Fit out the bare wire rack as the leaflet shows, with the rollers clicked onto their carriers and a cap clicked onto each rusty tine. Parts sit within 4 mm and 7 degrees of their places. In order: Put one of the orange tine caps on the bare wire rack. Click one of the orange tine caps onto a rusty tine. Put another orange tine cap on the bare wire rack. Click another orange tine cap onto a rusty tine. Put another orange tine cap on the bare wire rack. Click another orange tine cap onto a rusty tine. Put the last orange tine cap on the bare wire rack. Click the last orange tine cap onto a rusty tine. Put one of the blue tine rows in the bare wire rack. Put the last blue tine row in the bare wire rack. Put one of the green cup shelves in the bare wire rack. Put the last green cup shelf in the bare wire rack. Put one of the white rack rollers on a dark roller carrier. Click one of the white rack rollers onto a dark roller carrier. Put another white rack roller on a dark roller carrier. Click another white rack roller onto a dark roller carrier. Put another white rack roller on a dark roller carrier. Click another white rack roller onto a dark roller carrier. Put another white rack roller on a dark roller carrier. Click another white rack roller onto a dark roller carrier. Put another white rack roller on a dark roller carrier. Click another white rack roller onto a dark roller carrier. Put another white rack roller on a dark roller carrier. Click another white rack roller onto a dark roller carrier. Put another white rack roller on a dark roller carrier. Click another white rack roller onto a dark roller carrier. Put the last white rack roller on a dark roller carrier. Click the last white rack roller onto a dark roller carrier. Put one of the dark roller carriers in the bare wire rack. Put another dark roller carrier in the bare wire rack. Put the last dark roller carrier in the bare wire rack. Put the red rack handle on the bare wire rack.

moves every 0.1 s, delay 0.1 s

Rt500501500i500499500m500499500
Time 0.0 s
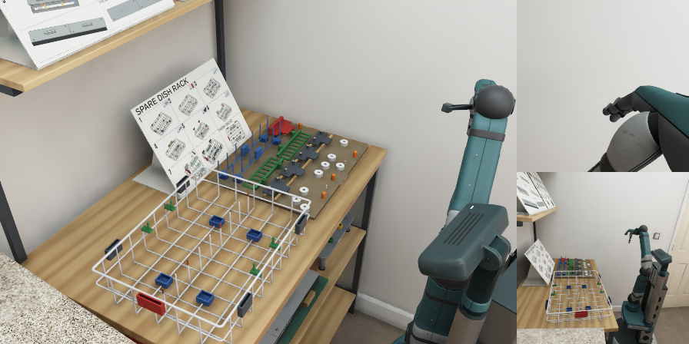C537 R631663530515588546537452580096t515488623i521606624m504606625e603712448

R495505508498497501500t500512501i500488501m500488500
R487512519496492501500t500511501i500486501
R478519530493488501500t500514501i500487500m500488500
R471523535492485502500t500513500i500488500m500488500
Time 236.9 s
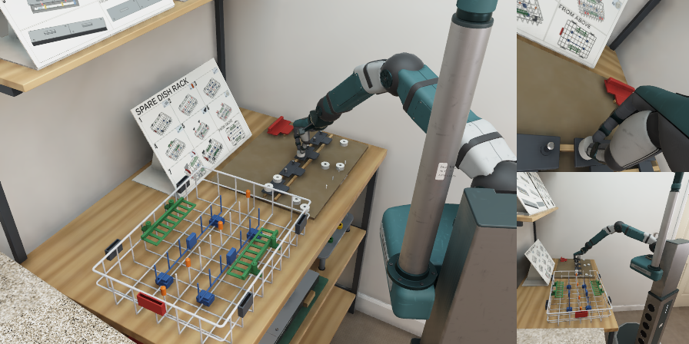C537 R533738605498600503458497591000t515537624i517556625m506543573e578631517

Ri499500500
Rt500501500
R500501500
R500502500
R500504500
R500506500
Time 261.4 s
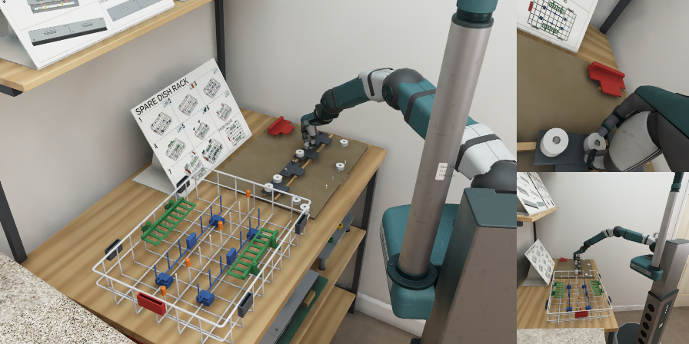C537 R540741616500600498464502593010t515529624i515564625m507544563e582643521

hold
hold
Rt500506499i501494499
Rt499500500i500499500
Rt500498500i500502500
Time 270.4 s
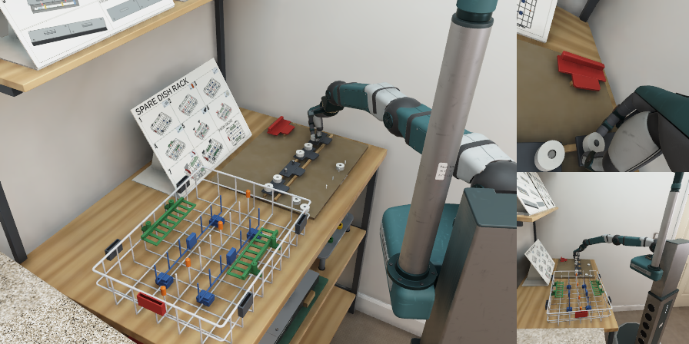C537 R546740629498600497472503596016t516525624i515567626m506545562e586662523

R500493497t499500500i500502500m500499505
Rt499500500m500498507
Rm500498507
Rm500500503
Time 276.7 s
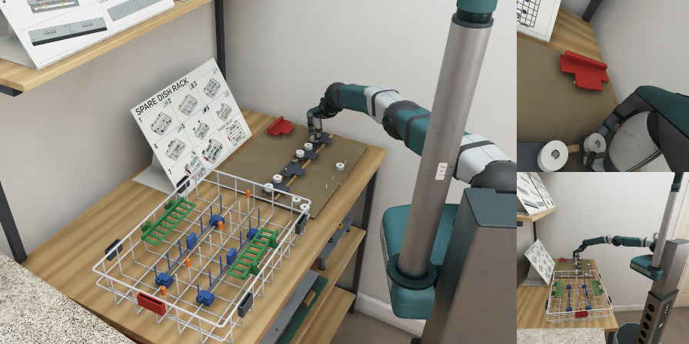C537 R546742629499600497471503596013t515527624i515566626m506544574e586664523

Rt500503500i500496499
Rt501507498i501493497m500500497
Rt501511497i502490497
Rm500500497
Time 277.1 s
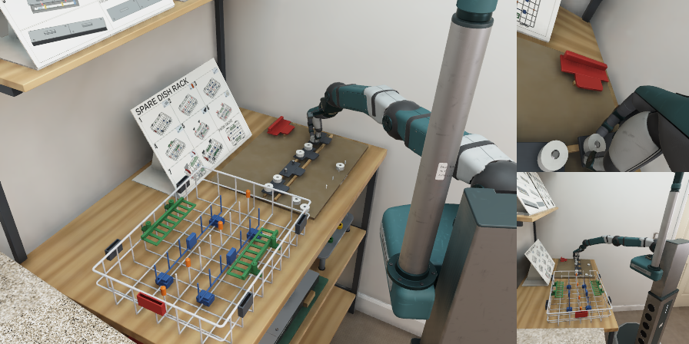C537 R546742629499600497471503596012t515527624i515564625m507544572e586664523

Ri501491498m500500497
Rt501509498m500500497
Rm500500497
Rm500500497
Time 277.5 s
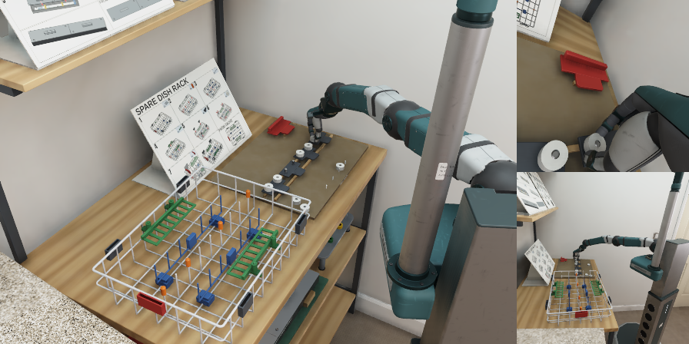C537 R546742629499600497471503596011t515528624i515564625m507544569e586664523

R500498500
R500496500m500500497
R500494500
R500494500
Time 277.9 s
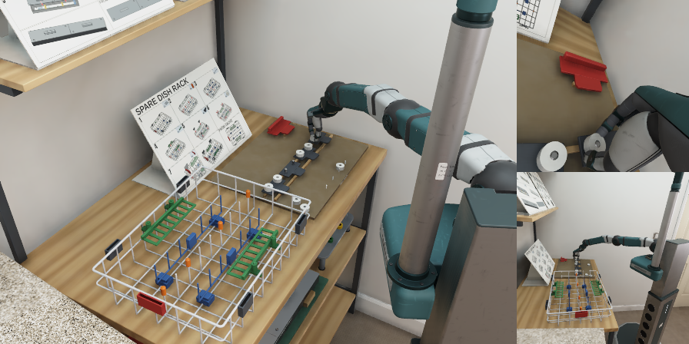C537 R546741629499600497471503596011t515528624i515564625m507544566e586664523

R500495500m500501498
hold
hold
hold
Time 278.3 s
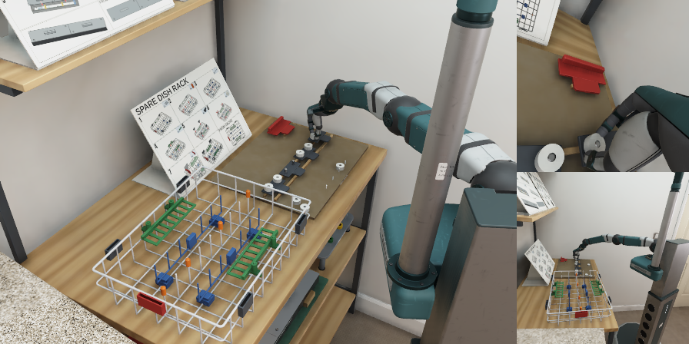C537 R546739629499600497471503596011t515528624i515564625m507545563e586661523

R501504500
R501507499
R500506499
R500502500
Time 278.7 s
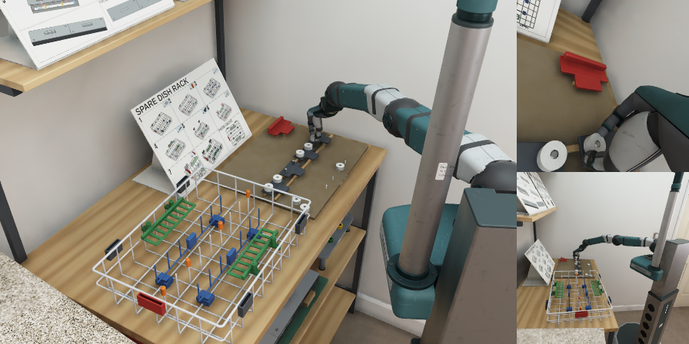C537 R546741628499600497471503596011t515528624i515564625m507545563e586663523

hold
hold
hold
Rt501505499i501495499
Rt501500500i500499500
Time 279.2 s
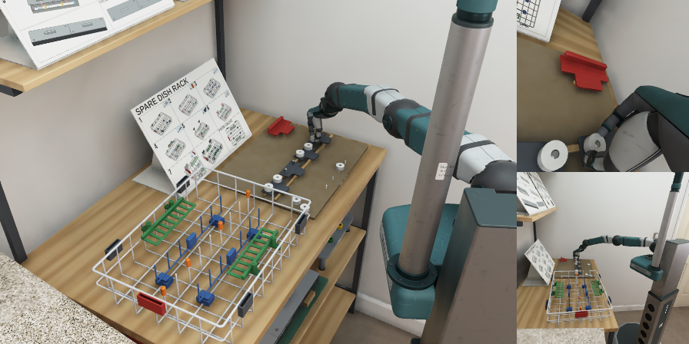C537 R546741628499600497471503596011t515528624i515564625m507545563e586663523

Rt500498500i500502500
Rt500496500i500504500
Rt500496500i500505500
Ri500504500m500500501
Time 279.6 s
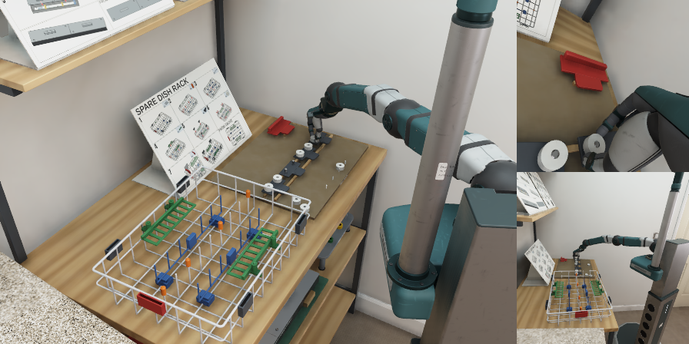C537 R546741628499600497471503596016t515525624i515567625m507545563e586663523

Ri500503500m500499505
Ri500502500m500500506
Rm500500506
Rm499500506
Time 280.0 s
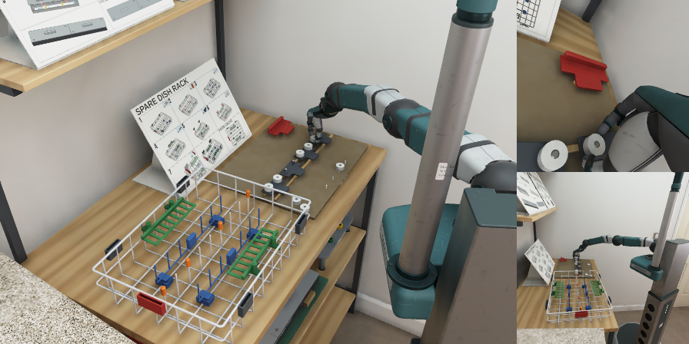C537 R546741628499600497471503596020t515523624i515571625m507544568e586663523

hold
hold
R502488496m500500502
R506479490
